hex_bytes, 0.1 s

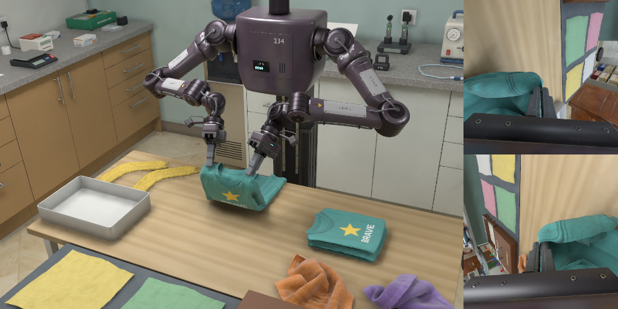R -113 801 1429, -11 71 -70, 11 70 70, 2. L 17 801 1361, -50 71 -50, -51 -70 -50, 2. Base. Camera 985, -2 47 88, 100 5 0

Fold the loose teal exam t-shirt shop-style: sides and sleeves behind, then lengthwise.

7F98197EA800800800F897FC7EA7E4800800800F8582C800800
